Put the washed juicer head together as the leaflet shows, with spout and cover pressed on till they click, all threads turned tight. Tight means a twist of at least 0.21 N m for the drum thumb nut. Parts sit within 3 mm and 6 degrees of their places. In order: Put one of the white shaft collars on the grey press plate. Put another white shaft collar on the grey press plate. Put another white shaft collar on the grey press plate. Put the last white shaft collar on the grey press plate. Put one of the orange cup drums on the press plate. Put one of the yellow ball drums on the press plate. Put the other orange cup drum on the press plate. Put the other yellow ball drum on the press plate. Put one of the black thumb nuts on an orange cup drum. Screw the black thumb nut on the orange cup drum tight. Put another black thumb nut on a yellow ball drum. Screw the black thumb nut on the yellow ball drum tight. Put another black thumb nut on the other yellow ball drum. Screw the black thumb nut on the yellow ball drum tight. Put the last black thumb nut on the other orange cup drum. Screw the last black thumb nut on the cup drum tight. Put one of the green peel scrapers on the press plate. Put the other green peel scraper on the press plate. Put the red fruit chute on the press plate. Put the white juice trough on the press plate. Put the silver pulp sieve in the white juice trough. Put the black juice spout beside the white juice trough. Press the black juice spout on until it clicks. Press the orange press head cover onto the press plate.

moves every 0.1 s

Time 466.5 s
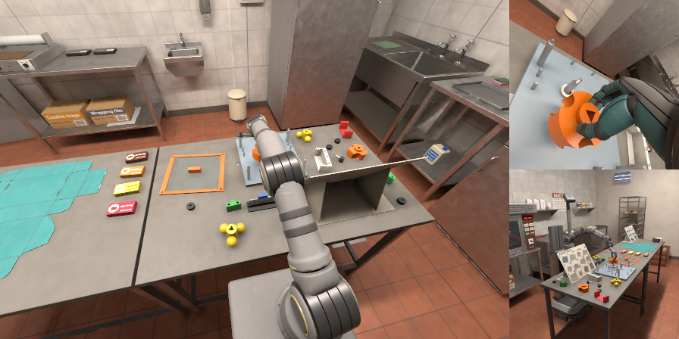C547 R508649423501600500531500595033t513516604i518561605m503561605e515582322 E488547

R501525499
R501528500
R500525500
R500520500
R500512500
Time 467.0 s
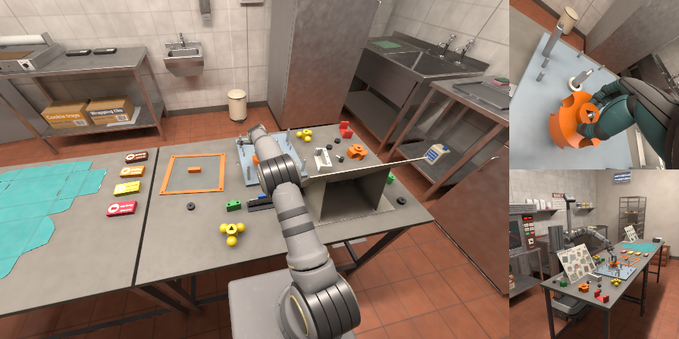C547 R508659422501600500531500595033t513516604i518561605m503561605e514586323 E488547

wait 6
R500500499
hold
hold
hold
Rt501510499i500494499m501496499
R501499500t500503500i500498500m500499500
Rt500499500i500501500m500501500
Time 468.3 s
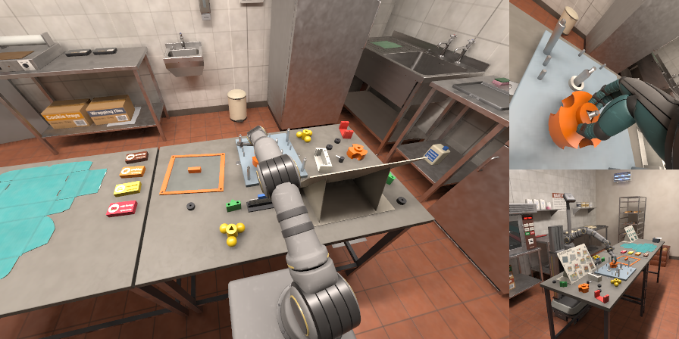C547 R508660422501600500531500595034t512515605i518561605m503562605e514586323 E488547

R501497500t500499500i500502500
R500487500t500499500i500502500m500502500
R499476498t500501500i499500500m500500499
R494468491500501500500t500497500i500503500m500503500
R486466481t500492500i500508500m500509500
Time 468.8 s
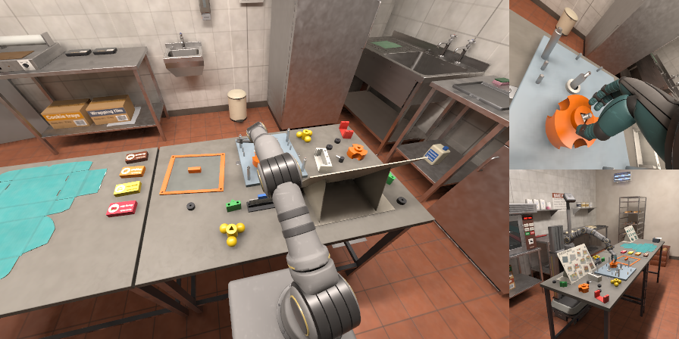C547 R508655422501600500531500595037t512514605i517564605m503563605e514583322 E488547

R476472467500502500500t500493500
R468480454500503500500i500506500
R464488444500504500500
R464493439500504500500
R466497436499504500500
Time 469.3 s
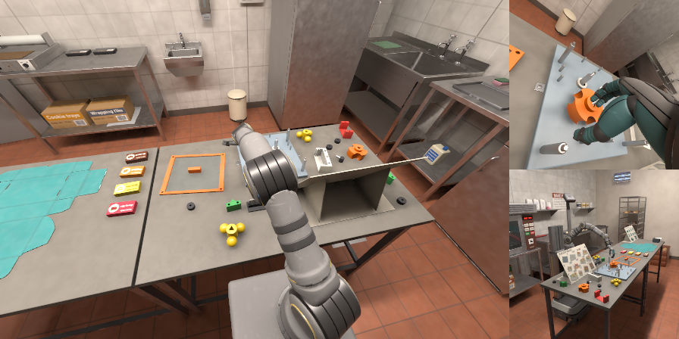C547 R496647405501600501535499594052t512507605i517572605m503572605e507570308 E488547

R468500435499504500500
R471504433499504500500
R474507432499504500500
R478510431499504500500
R482512431499504500500
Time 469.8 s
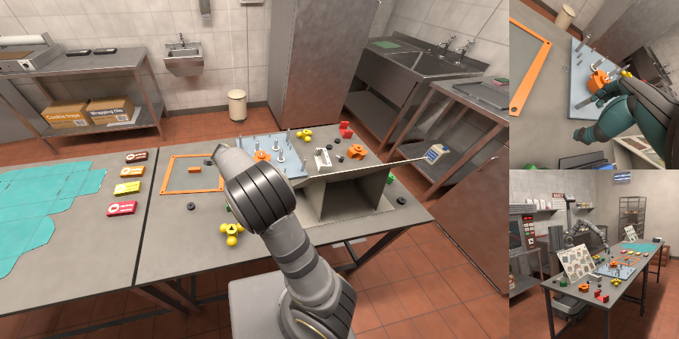C547 R484648379500600500539499592052t512507605i517572605m503572605e502561291 E488547

R485514431
R488515430500503500500e508487467
R491515430500504500500
R494514429499504500500
R497515430499504500500
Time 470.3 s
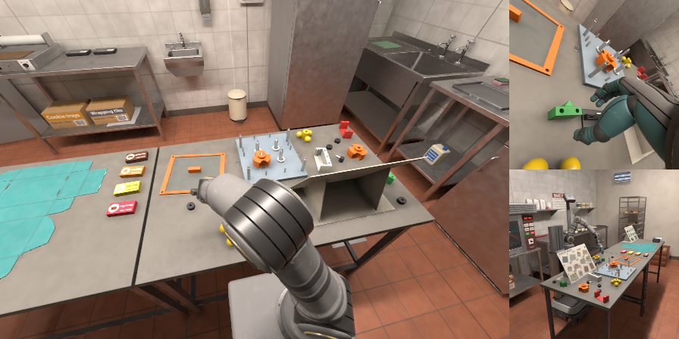C547 R479654351500600501544499590052t512507605i517572605m503572605e505556278 E488547

R500516434499503500500
R501519448
R502521464499502500500
R502517481
hold
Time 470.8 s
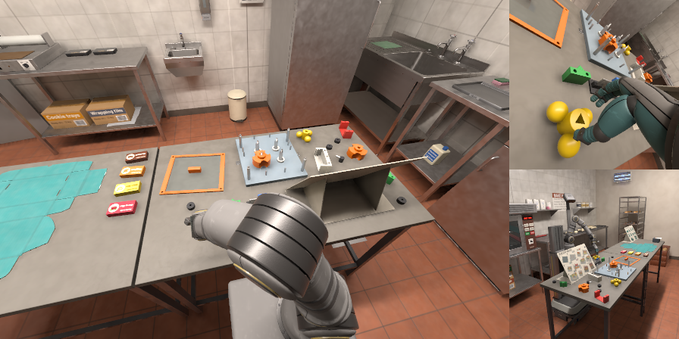C547 R479661332500600500547500588052t512507605i517572605m503572605e506554272 E488547

hold
hold
R501500500500500500500
hold
hold
R501505502t500503500i500497500m501497500
